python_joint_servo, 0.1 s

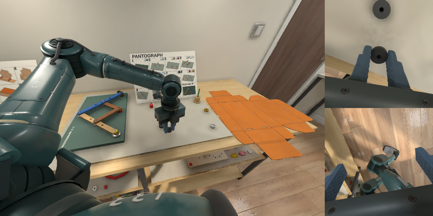R joints 85 109 -74 131 -81 98 -100, 248 -431 112, 0 0 -100, -84 -55 0, 110. L joints 110 37 -114 113 101 -74 120, 410 133 56, 1 0 -100, 75 -66 0, 25. Torso joints 308. Base. Camera 108 34 427, 72 31 -63, 40 -92 0
right.servo_j([1.488, 1.909, -1.284, 2.291, -1.409, 1.706, -1.753])
right.gripper.move(0.110)
left.servo_j([1.923, 0.643, -1.984, 1.969, 1.756, -1.284, 2.095])
left.gripper.move(0.025)
torso.move(0.308)
base.move(0.000, 0.000, 0.000)

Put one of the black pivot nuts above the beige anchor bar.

right.servo_j([1.489, 1.908, -1.281, 2.290, -1.407, 1.710, -1.752])
left.servo_j([1.998, 0.818, -2.044, 2.065, 1.752, -1.303, 2.244])
left.gripper.move(0.015)
torso.move(0.307)
